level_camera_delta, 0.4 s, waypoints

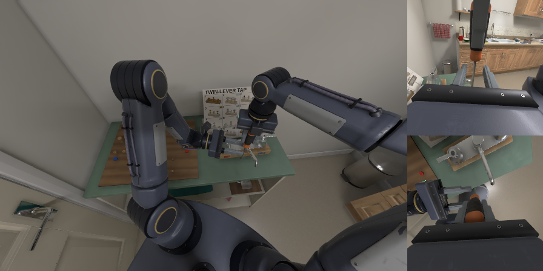R 165 423 316, 1 100 0, 98 -1 -21, 29. L 146 485 319, 98 5 -21, -21 0 -98, 36. Base. Head 25 52. Camera 1584, 0 79 62, 100 0 0

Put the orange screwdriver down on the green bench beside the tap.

R487500502500500500472 L500500500500500500500 B500500500
